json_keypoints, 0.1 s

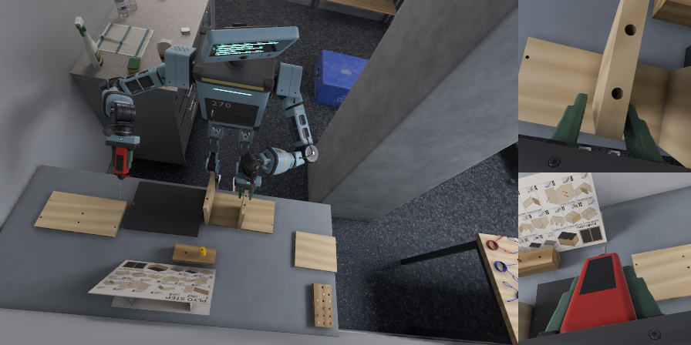R 493 -397 1123, 76 0 -65, 0 -100 0, 42. L 492 122 952, 41 -2 -91, -5 -100 0, 40. Base. Camera 973 49 2058, -49 10 -87, -6 99 15
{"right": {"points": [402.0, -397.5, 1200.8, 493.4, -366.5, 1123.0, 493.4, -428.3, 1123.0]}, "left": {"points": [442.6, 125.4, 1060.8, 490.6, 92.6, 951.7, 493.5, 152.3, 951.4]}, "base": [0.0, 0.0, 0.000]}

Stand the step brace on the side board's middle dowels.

{"right": {"points": [401.6, -397.2, 1200.6, 493.0, -371.3, 1122.8, 493.0, -423.2, 1122.8]}, "left": {"points": [427.5, 127.0, 1095.9, 475.4, 94.3, 986.7, 478.3, 154.1, 986.5]}}
